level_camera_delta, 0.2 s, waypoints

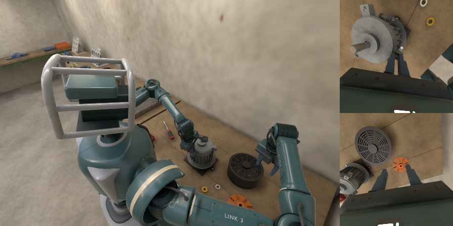R 347 617 372, -1 100 1, 51 1 -86, 50. L 60 698 550, 16 98 13, -59 20 -79, 10. Base. Camera 869, -6 61 79, 100 10 0

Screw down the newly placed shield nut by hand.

R500500500 L500500500500500500499 B500500500
